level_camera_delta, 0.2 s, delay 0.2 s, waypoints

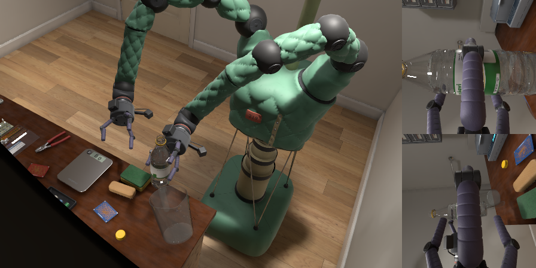R -194 849 764, 11 9 -99, -51 86 2, 102. L -48 827 639, -31 0 -95, -48 87 15, 82. Camera 1034, 6 72 69, 100 -8 0

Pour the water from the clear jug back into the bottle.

R441483496500500500500 L469588509499493500492
